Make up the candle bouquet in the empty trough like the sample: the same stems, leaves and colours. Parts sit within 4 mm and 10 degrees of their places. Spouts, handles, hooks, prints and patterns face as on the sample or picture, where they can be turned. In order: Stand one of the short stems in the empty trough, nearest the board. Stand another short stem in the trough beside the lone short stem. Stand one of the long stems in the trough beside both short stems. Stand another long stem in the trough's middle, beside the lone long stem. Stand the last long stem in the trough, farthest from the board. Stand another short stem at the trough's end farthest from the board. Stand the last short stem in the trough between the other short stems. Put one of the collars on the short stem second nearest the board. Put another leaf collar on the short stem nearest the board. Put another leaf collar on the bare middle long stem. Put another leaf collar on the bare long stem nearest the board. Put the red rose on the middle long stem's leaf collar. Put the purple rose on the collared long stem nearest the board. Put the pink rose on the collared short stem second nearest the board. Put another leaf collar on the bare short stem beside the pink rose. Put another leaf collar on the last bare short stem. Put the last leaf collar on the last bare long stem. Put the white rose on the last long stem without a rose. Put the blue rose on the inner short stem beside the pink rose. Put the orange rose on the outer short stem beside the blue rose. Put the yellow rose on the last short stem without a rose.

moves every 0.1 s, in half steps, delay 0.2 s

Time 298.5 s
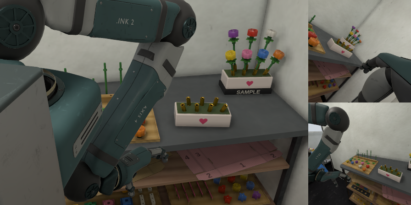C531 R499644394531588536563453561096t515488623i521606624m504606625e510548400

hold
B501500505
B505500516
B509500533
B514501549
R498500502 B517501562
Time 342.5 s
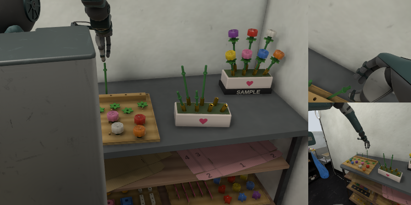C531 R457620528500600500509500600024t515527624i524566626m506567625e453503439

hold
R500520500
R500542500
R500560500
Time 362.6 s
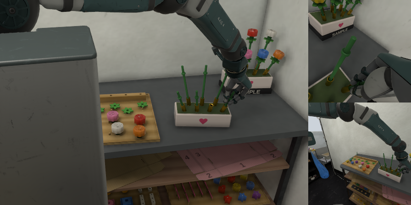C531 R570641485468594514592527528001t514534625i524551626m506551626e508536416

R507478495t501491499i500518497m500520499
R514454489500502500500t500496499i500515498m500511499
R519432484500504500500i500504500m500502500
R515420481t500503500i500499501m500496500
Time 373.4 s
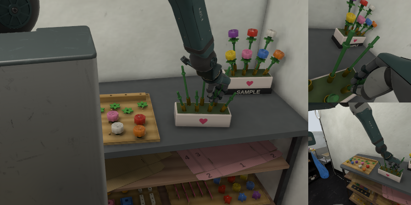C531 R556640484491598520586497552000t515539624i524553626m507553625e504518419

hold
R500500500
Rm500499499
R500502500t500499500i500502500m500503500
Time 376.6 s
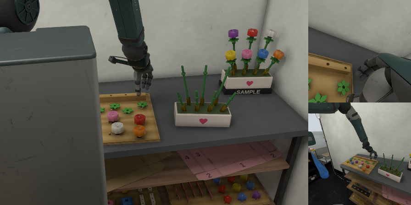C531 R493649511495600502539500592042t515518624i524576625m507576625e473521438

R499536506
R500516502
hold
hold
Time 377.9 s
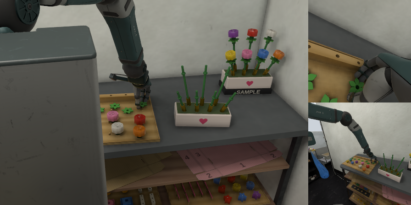C531 R492663514495600502538500592035t515521624i524573625m507569625e472537438

hold
Rt500503500i500498500m500499500
Rm500498499
Ri500498500
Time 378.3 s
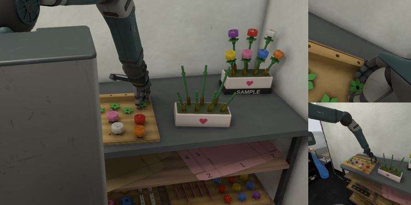C531 R492663514495600502538500592033t515523624i524572625m507569626e472537438

Rt500503499i500498500m500498499
hold
R500496500
R500478498m500498500
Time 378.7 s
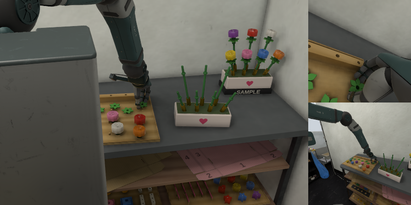C531 R492663514495600502538500592031t515524624i524570625m507568625e472537438

R501456494502500500500
R504432477504502499500
R510418457506506499500
R519418438508508499500
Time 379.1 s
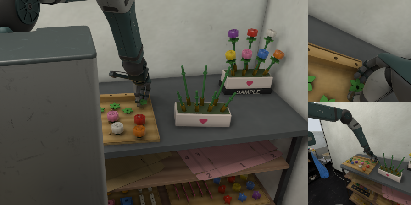C531 R492657513495600503538499592030t515524624i524570625m507568626e473527439

R529426424510512498500
R540434417510516498500
R550440420510518498500
R564446425510520498500
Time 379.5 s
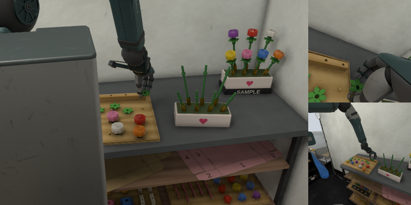C531 R497641500497599510545492589030t515524624i524570625m507568626e477508434

R575452433510522498500
R585456444510524498500
R593460454509524496500
R602468469509522496500
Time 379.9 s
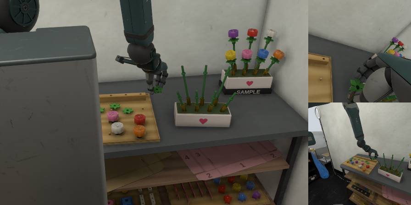C531 R510629485500598518557485581030t515524624i524570625m507568626e485497426

R605474485509520496500
R595488499508516497500
R581500508504512497500
R550512509502506498500
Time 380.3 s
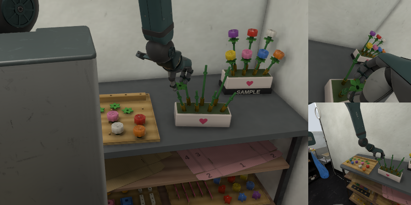C531 R530623481505597524568479570030t515524624i524570625m507568626e493496420

R523516506
R506512501
hold
hold
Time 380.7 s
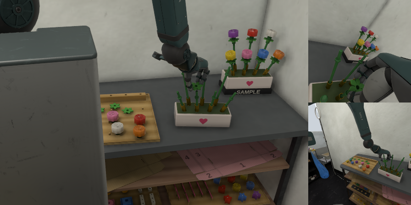C531 R539625482507596525571477567030t515524624i524570625m507568626e496501420

R500500500
hold
R500504500
R500508502
R500512502
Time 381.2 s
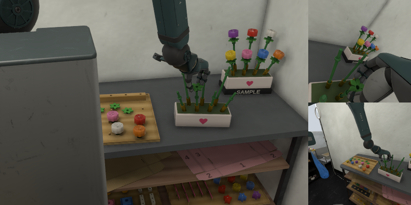C531 R539626482508596525571477567030t515524624i524570625m507568626e496501420

R501512504
R503512504
R502514502
R503518504
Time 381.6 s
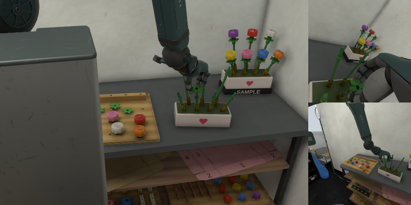C531 R540628483508596525571477567030t515524624i524570625m507568626e496503421

R503520506
R501520506
R501516504
R500508502
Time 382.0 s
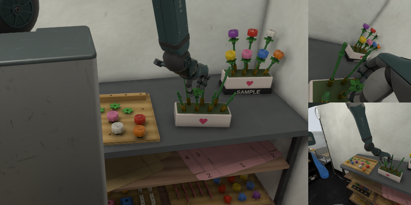C531 R540632484508596525571477567030t515524624i524570625m507568626e497507422

R500504500
hold
hold
R500500500t500502500
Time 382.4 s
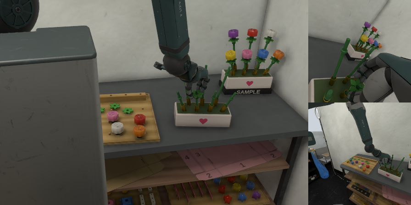C531 R540633484508596525570477567030t515524624i524570625m507568626e497509422

R500502500t500501500m500499500
Rt500499500i500501500m500501500
Rt500497500i500504500m500504500
Rt500496500i500504500m500504500
R500496500t500498500m500505500
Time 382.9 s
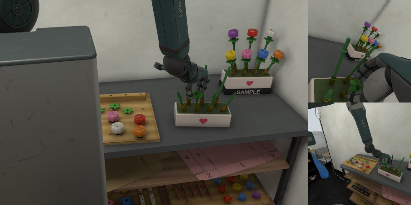C531 R540634484508596525570477567032t515523624i524571625m507569626e497509422

R497478496t500499500
R492460491t500499500
R478452490500498500500
R460456491500496502500t500498500i500502500m500501500
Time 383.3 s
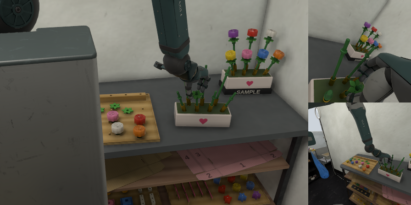C531 R540631484508596525570477567039t515520624i524574625m507574626e497505421

R429472499498490502500
R403490504496486503500
R388504508496482503500
R386510511497482505500
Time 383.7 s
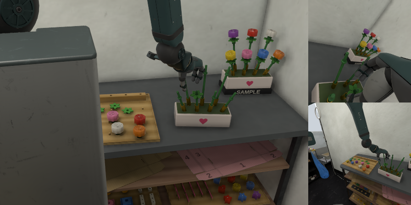C531 R529624483506597525567478570042t515519624i524576625m507575626e491496422

R384516511497480505500
R384520511497480505500
R384522513495480505500
R384522513495480505500
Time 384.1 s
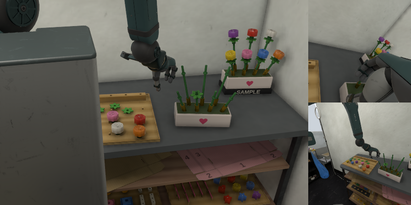C531 R506626484500597523558481579042t515518624i524576625m507575626e481496428

R384522513495478505500
R386524513494478503500
R387524515494478503500
R387526515495478505500
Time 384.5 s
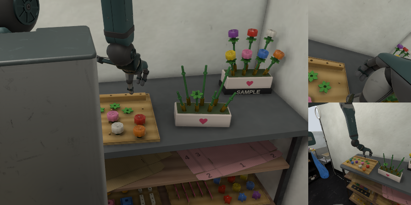C531 R483631487494598519546485588042t515518624i524576625m507575626e469498433

R384528513495478505500
R384528513494478503500
R384528513494478503500
R386528513494478503500
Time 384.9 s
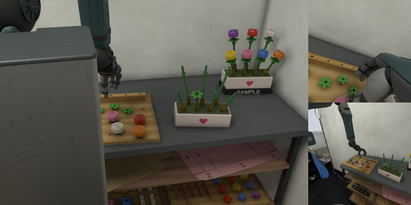C531 R460636489489598514532490594042t515518624i524576625m507575626e456502438

R387528515494478501500
R387530515494478501500
R386532513494478501500
R386532513496480501500
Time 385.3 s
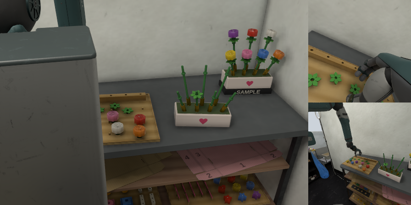C531 R437642492486599508516495599042t515518624i524576625m507575626e442507440

R388534512496480501500
R390536510496482501500
R402536510496484501500
R420536509498486500500
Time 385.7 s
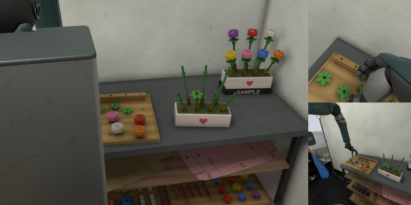C531 R414649495485599502501498600042t515518624i524576625m507575626e429515440

R450530505
R476524500500496500500
R492514499
hold
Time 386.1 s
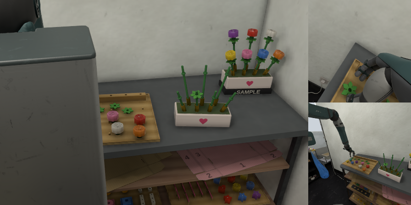C531 R401656497485599499493500600042t515518624i524576625m507575626e423523439

hold
hold
R500518500
R500534500t500505500i500495500m500494500
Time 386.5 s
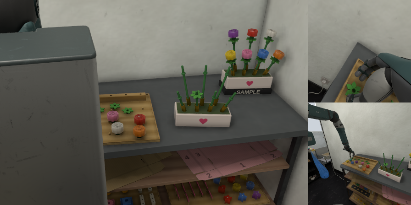C531 R400658497485599499492500600042t515518624i524576625m507575626e422523439

R500530500
Rt500505500i500495500m500494500
Rt500504500i500495500m500494500
Rt500501500i500495500m500497499
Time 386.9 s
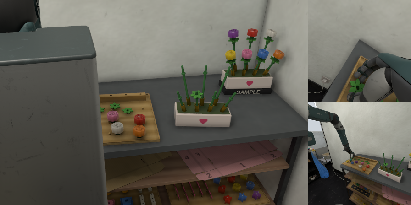C531 R400662497485599499492500600033t515523624i524571625m507570626e422528440

R500500500t500499500i500495500m500499499
Ri500494500m500500499
Ri500494500
Ri500494500
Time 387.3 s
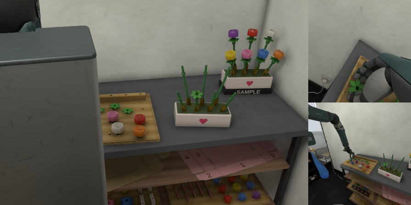C531 R400662497485599499492500600030t515522624i524565626m507568625e422528440

Ri500493500
Ri499493499
Ri499493499
Rt500504500i499498499m500499500
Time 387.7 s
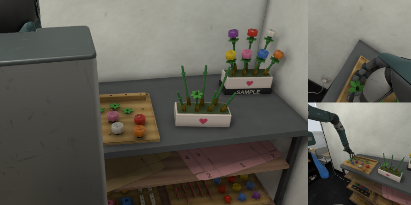C531 R400662497485599499492500600027t515521625i524558626m507568625e422528440

R502498500t500505499
R504484499
R510468498500502500500
R536458495502506500500i500497499
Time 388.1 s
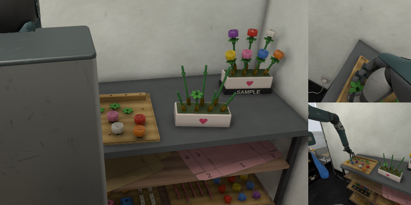C531 R400661496485599499493500600027t515522624i524558626m507568625e422527440

R566456492504510499500
R589458488506514499500
R603460487508516499500
R609462486510518498500
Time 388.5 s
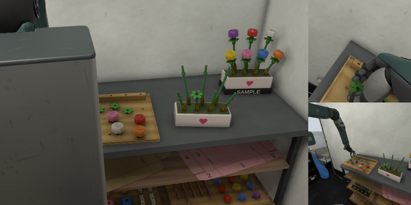C531 R412652495485599503499497600026t515522624i524558626m507568625e429517440

R609462486509518496500
R611464486509516496500
R611466486509518494500
R611468486509518494500
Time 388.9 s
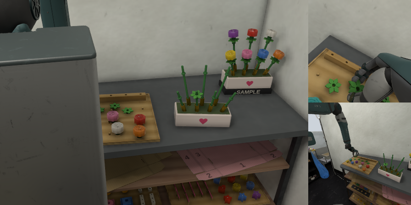C531 R434645492488599511511490599026t515522624i524558626m507568625e442509441

R611468486511518494500
R614470487511518492500
R613470485509518492500
R613470485509518492500
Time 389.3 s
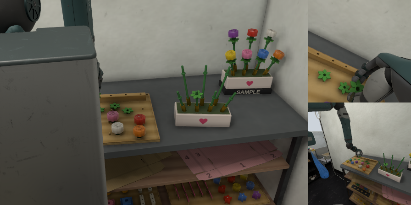C531 R457638489494598520523482596026t515522624i524558626m507568625e455505439

R613470485511518492500
R614472487508518490500
R614474487508518490500t502504500i499498500m500498499
R614474487506520491500
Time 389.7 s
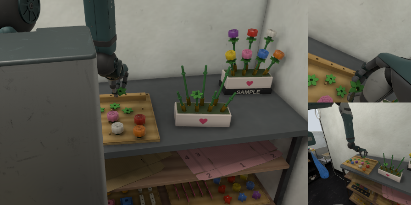C531 R479632487502596526534474590026t515522624i524558626m507568625e469501435

R613476485507520493500
R614476487506518491500
R612480488504518491500
R602486491503516493500
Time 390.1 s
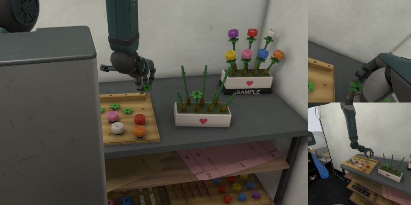C531 R503626484512595530544468584026t516522625i524559626m507568625e481499429

R588496494503514495500
R558508495502510498500t499504499m500499500
R530514499
R510510500
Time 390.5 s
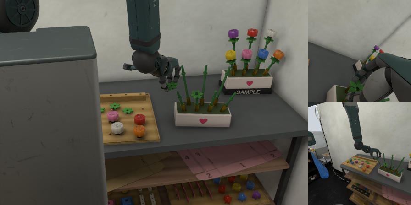C531 R520625483518594530551465578026t516522625i524559626m507568625e488500426

R502504500502500498500
hold
hold
R502504502
